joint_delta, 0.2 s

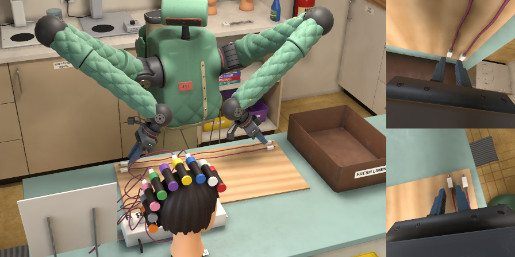R joints -24 134 18 134 -83 86 157, 531 -433 62, -9 -57 -82, -99 15 0, 23. L joints 128 18 -125 120 105 -96 -13, 613 95 60, 9 64 -77, -99 15 1, 23. Torso joints 510. Base. Camera 2145 -910 1210, -78 35 -52, 41 91 0

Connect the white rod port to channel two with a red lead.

R500499499502498499501500 L499500500500499500500500
